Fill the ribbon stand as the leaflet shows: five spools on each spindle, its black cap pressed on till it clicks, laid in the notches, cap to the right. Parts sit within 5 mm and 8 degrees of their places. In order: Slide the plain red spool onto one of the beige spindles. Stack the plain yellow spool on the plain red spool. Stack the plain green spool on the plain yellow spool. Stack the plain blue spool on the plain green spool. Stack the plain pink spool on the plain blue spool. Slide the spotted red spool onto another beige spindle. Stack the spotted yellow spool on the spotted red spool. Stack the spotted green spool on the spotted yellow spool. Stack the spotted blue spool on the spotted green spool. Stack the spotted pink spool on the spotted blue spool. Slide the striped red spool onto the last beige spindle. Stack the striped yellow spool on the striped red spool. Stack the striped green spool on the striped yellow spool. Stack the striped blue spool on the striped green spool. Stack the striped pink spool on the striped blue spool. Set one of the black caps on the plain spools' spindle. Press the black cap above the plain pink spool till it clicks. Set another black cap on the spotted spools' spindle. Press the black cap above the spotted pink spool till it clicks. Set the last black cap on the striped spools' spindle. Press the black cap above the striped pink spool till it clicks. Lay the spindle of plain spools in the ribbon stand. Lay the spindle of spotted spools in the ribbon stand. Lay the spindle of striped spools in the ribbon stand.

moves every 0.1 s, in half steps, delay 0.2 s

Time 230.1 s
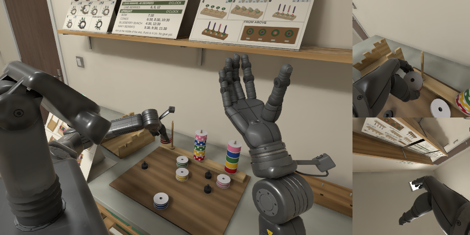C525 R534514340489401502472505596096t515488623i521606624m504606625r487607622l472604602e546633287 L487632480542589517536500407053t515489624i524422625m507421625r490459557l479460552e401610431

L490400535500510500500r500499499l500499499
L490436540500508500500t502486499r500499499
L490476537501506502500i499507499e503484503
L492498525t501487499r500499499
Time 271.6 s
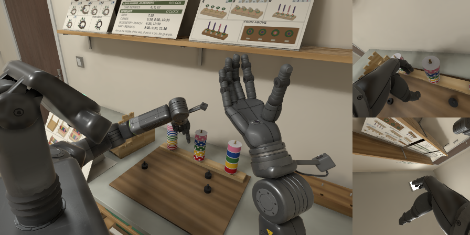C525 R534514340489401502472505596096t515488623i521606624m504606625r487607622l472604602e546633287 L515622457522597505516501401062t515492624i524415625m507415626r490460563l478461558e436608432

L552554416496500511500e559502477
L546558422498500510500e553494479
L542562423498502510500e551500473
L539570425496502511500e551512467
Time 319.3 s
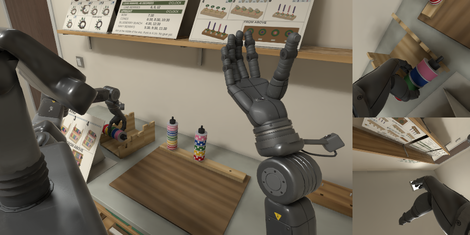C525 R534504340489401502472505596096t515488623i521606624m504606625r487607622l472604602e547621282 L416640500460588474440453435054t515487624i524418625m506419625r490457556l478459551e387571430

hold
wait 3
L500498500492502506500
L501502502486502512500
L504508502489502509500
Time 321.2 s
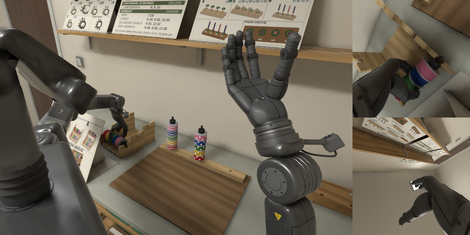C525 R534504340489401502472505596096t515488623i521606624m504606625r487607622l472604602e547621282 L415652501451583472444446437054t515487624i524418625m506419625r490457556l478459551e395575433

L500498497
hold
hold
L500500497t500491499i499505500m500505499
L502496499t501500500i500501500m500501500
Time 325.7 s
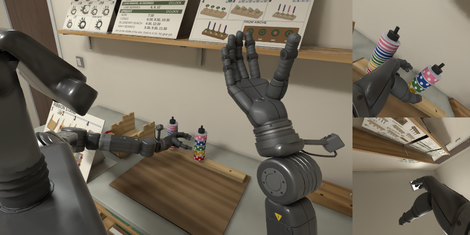C525 R535504340489401502472505596096t515488623i521606624m504606625r487607622l472604602e548620282 L518637470597526502502500400080t515501624i523406625m506406625r490460566l479461560e397608427

L507504496499496496500e511528485
hold
L500496497
hold
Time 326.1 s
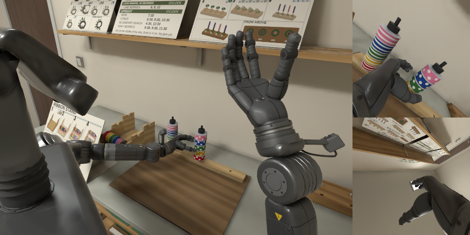C525 R534504340489401502472505596096t515488623i521606624m504606625r487607622l472604602e548620282 L521640471598521506506500400080t515501624i523406625m506406625r490460566l479461560e403620422

hold
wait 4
L520500496t500496500i500504500m500503500
L538504499t500490500i500509500m500509500e539528488
L546506498t500487500i500512500m500512500e547538481
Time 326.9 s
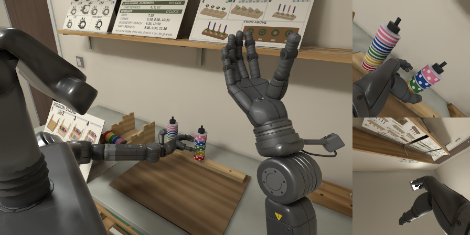C525 R534504340489401502472505596096t515488623i521606624m504606625r487607622l472604602e547620282 L522640471598521506506500400080t515501624i523406625m506406625r490460566l479461560e403620421

L537504500t500488500i500512500m500512500e539532481
L520500499t500495500i500502500m500502499
Lt501486499i500506500m500506499r500500498l500500498
Lt501474496i499511499m500510498r500500497l501500497
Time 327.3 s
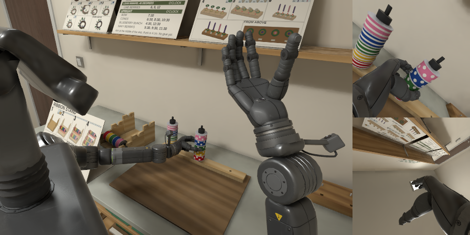C525 R535504340490401502472505596096t515488623i521606624m504606625r487607622l472604602e547620282 L529641471598521505506500400056t515489624i523418625m506417626r490460566l479461560e411626418

Lt501470494i499516498m500514497
Lt501473495i499514498r500500497l501499497
Lt501475495i499515498m499514497r500500497
L499492498t501478496i499513499m499512498l500500498
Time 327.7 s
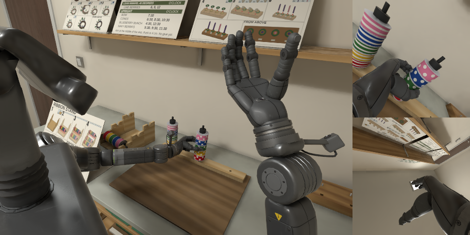C525 R534504340489401502472505596096t515488623i521606624m504606625r487607622l472604602e547620282 L530641471598521506506500400053t515486624i524418625m507418625r490460563l479461557e412626418

L499486498t501480497i499511499m499510498r500500497l500500498
L500480497t501482497i499510499l500500498e499502498
L500480497t501484498i499509499m500508499r500499497l500499498e500504497
L499486496t501485498l500499498
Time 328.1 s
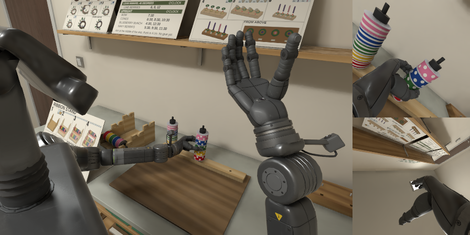C525 R535504340489401502472505596096t515488623i521606624m504606625r487607622l472604602e547620282 L530640471598521506506500400053t515486624i524419625m506419625r490460560l479460554e412626418

Li500508499m500507499r500499498
L500494497t501486498l500499499
Lr499499499l500499499
hold
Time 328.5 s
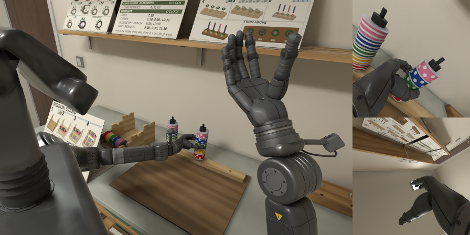C525 R535504340489401502472505596096t515488623i521606624m504606625r487607622l472604602e547620282 L530638471598521506506500400053t515487624i523419625m506419625r490459557l478459552e411626418

Lr499499499
L497488497t502484499r500499499
L497472497t502484498e498498501
L490452498e490494503
L479436497501500502500e477484509
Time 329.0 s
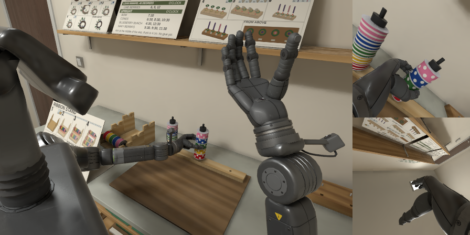C525 R535504340489401502472505596096t515488623i521606624m504606625r487607622l472604602e547620282 L530638471598521506506500400053t514487624i524419625m506419625r490458556l478458551e411626418

L455434499504504507500
L432446500504512520500
L416462500506518532500
L410464502506520535500
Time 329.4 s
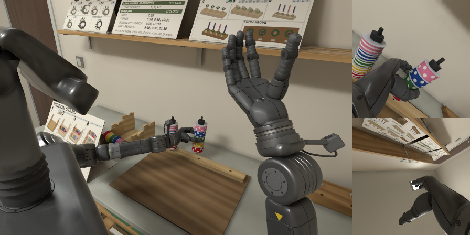C525 R535504340489401502472505596096t515488623i521606624m504606625r487607622l472604602e547620282 L526627471597523505505501400053t515487624i524419625m506419625r490457556l478458551e406622421

L410468502507520533500
L412468504507520533500
L411470507507520536500
L413472511507518536500
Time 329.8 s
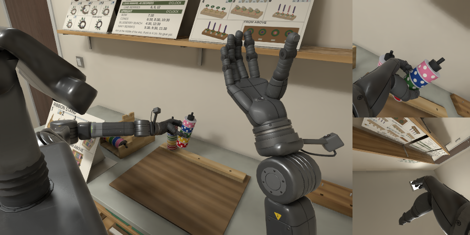C525 R534504340489401502472505596096t515488623i521606624m504606625r487607622l472604602e547620282 L508621472590543495492504400053t515487624i524419625m506419625r490457556l478458551e388598427

L412476517506518535500
L413482521506520535500
L417484529506520535500
L419486532506520535500
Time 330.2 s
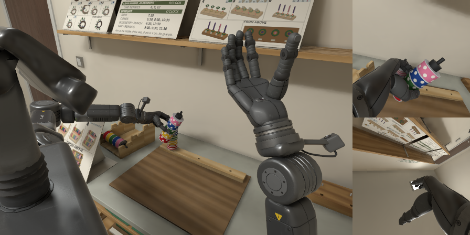C525 R534504340489401502472505596096t515488623i521606624m504606625r487607622l472604602e547620282 L490617474575565487479505402053t515487624i524419625m506419625r490457556l478458551e376580425

L422492535506520535500
L426496539507520533500
L428500545507520533500
L432504550507520536500
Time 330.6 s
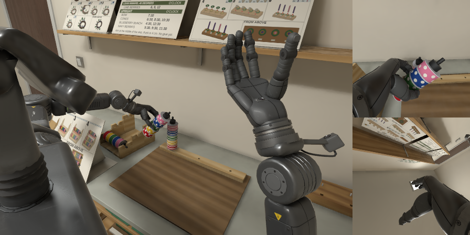C525 R534504340489401502472505596096t515488623i521606624m504606625r487607622l472604602e547620282 L472616481556581481465502406053t515487624i524419625m506419625r490457556l478458551e372574422

L433508554507520536500
L438512557508518535500
L440514562508518535500
L444516561507518536500
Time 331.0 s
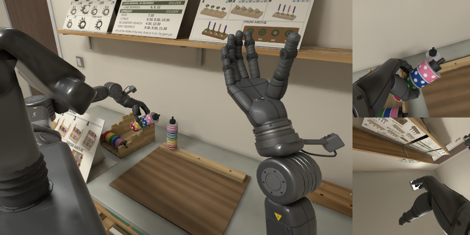C525 R534504340489401502472505596096t515488623i521606624m504606625r487607622l472604602e547620282 L457617491532592478452496412053t515487624i524419625m506419625r490457556l478458551e375576424

L445518562507518536500
L446520564508518535500
L446528556508518535500
L446538548507518536500
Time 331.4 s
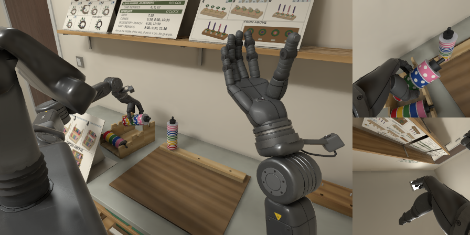C525 R534504340489401502472505596096t515488623i521606624m504606625r487607622l472604602e547620282 L444621504506598480443487419053t515487624i524419625m506419625r490457556l478458551e385582429

L453540534506516532500
L467534520507512523500
L479522510506508513500
hold
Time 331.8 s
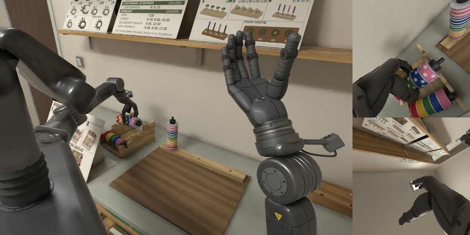C525 R535504340490401502472505596096t515488623i521606624m504606625r487607622l472604602e547620282 L432629514482597484438476425053t515487624i524419625m506419625r490457556l478458551e398584433

hold
L500494497501500502500
hold
hold
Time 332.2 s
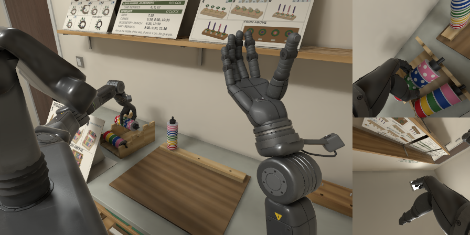C525 R534504340489401502472505596096t515488623i521606624m504606625r487607622l472604602e547620282 L429632516476596487437474427053t515487624i524419625m506419625r490457556l478458551e399585433

hold
hold
Le498490501
L502496496e497482503
Le494480500
